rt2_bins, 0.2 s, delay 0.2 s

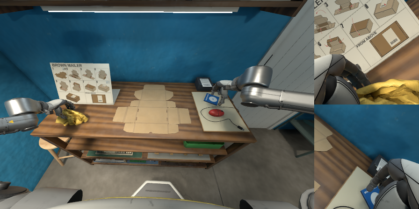R 586 -316 1008, 0 0 -100, 100 9 0, 47, tips 12 8 134, 16 94 135, 7 47 80, -11 44 71. L 528 597 887, 7 0 -100, -100 -2 -7, 50, tips 13 -18 134, 25 -84 135, 7 -84 135, -11 -84 131. Base. Head 3 47. Camera 134 5 1430, 67 3 -74, 5 -100 0

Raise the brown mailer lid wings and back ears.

0 128 128 128 128 128 128 140 128 128 128 128 128 128 128 128 128 128 128 128 128 128 154 128 128 128 132 128 128 128 128 128 128 128 128 128 128 128 128 128 128 128 128 128
